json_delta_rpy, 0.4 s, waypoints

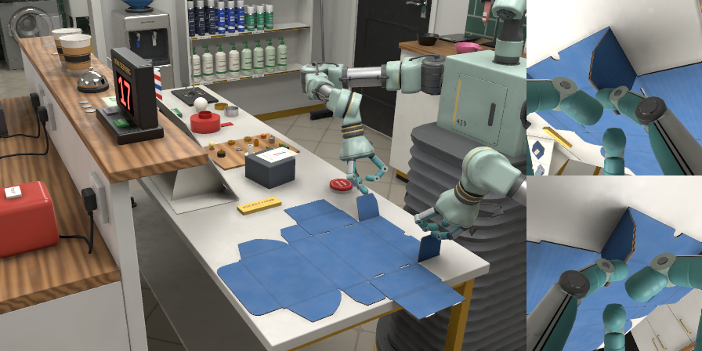R 376 -100 855, 0 42 -91, -1 91 42, 13, tips 0 6 143, 16 9 108, -16 10 108. L 373 174 853, 0 -42 -91, -1 91 -42, 16, tips 0 -11 140, 17 -9 108, -17 -10 108. Base. Camera 1259 971 1531, -43 -80 -42, -88 47 0

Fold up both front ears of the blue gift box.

{"right": {"position": {"x": -0.6, "y": 61.6, "z": -25.9}, "rotation": {"roll": -4.6, "pitch": 0.3, "yaw": 0.1}, "grip": 0.10, "thumb": {"thumb_x": 0.0, "thumb_y": 2.0, "thumb_z": -1.7}, "index": {"index_x": 0.1, "index_y": 0.2, "index_z": 0.4}, "middle": {"middle_x": -0.1, "middle_y": 0.1, "middle_z": -0.1}}, "left": {"position": {"x": 1.7, "y": -58.2, "z": -24.2}, "rotation": {"roll": 4.5, "pitch": -0.1, "yaw": 0.0}, "grip": 0.11, "thumb": {"thumb_x": 0.0, "thumb_y": 2.2, "thumb_z": 2.0}, "index": {"index_x": -0.1, "index_y": -0.3, "index_z": 0.5}, "middle": {"middle_x": 0.2, "middle_y": -0.2, "middle_z": -0.2}}, "base": {"forward": 0.2, "left": 0.2, "turn_left": 0.0}}
